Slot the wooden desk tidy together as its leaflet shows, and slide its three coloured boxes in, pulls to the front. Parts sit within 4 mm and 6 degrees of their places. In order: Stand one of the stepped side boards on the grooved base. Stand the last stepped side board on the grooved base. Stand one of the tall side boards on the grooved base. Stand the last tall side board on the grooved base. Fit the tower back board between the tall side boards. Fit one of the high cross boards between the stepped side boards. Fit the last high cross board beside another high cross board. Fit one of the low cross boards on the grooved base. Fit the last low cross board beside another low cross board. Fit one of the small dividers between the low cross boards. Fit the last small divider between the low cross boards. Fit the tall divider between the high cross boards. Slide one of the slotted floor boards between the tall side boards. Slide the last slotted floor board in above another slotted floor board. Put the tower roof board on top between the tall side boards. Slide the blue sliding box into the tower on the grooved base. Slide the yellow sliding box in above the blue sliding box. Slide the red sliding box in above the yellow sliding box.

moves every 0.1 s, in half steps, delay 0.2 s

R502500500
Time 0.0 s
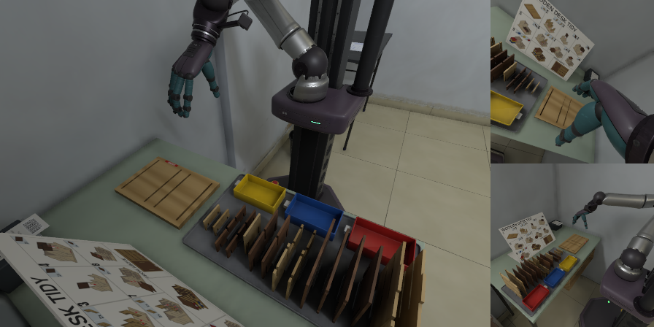C542 R470570389500600500441500419096t515488623i521606624m504606625r487607622l472604602e501517499

hold
Ri501500500r500489501l500498501
R500498502i502500500m501500500r500458494l502476507
Ri502500500m502500500r502437467l506446496
Rm502500500r503451448l507440468
Rl505463455
Rl501490466
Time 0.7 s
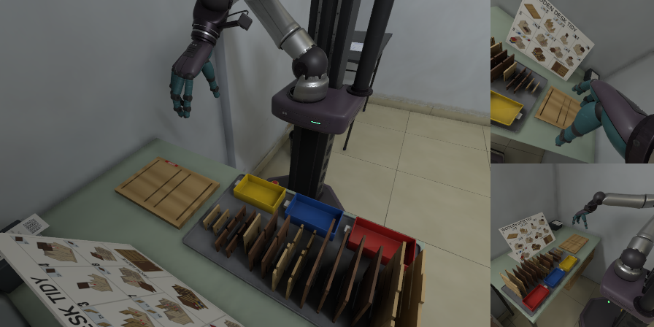C542 R470570389500600500441500419096t515488623i523605624m505606625r488561612l474575609e501517499

hold
R502500500t500501500i500499500m500499500r500501495l500501494
R502502500t500512501i500485501m500488500
R502506500t500512501
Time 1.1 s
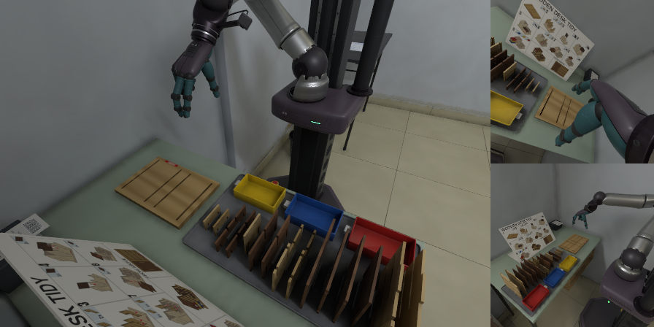C542 R470569389500600500441500419096t515488623i523605624m506606625r490540570l478538562e501517499

Rt500514501i501488500m500488500r500500499
Rt500513500i501489500m500488500
R502502502t500513500i500488500m500488500
Rt500513500i500488500m500488500
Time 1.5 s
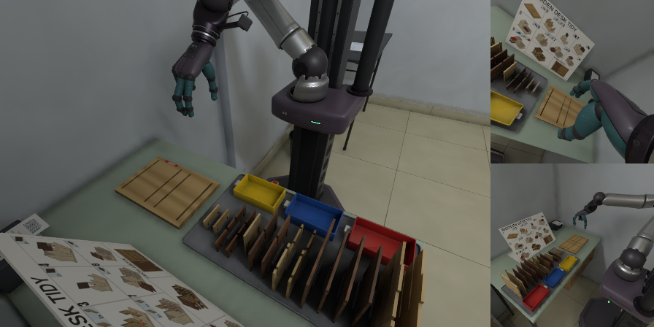C542 R470570388500600500441500419073t515503625i524589625m506592625r490540566l479539560e501517499

Rt500511500i500488500m500488500
Rt500510500i500488500m500488500
Rt500509500i500488500m500488500
Rt500509500i500495500m500488500
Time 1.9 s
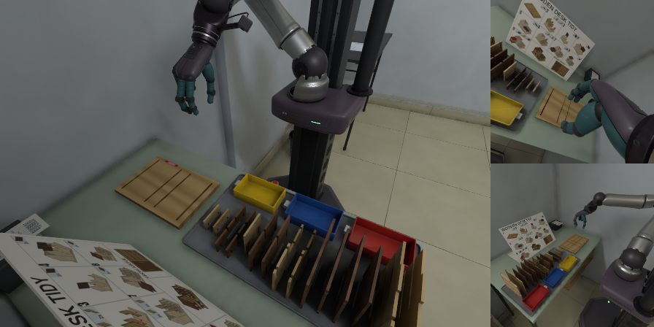C542 R470571389500600500441500419041t515518624i524573625m506576625r490540566l479539560e501517499

Rt500510500i500494500m500494500
Rt500504500m500495500
R502498502t500504500
Rt500504499i499497499m500496499l500500499
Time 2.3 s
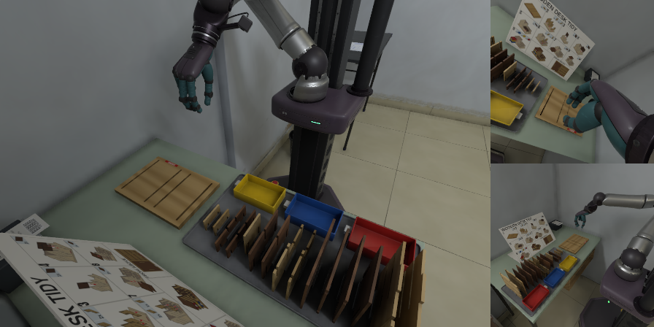C542 R470571389500600500441500419019t515530625i524563626m506564626r490540566l479539560e501517499

Rt500501500i500499500m500499500l501500500
Rt500501500i500501500
hold
R502498500i500501500
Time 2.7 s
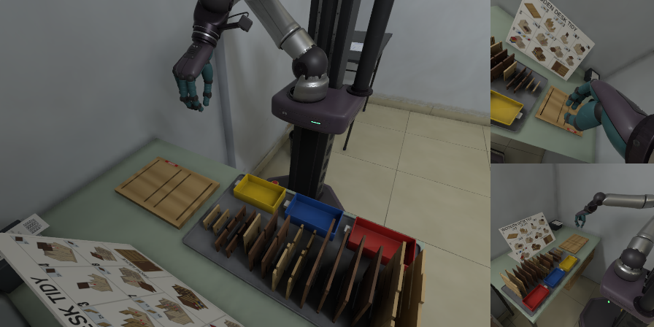C542 R470570389500600500441500419014t515532624i524561625m506561626r490540566l479539560e501517499

R502488500e500488500
R502470500e500472500
R502452500e500456500
R502442500e500448500
R500444500e500446500
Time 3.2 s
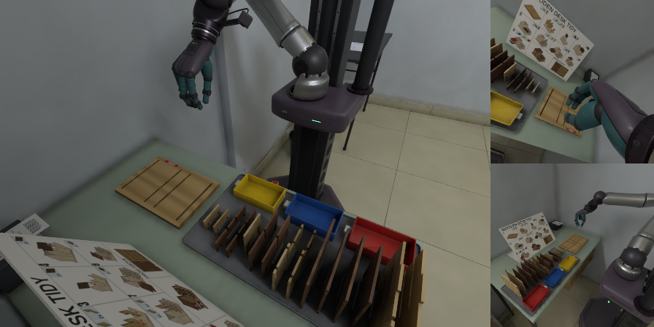C542 R470567389500600500441500419014t515533624i524562625m506561626r490540566l479539560e501513499

R500454500e500450500
Re498468500
hold
hold
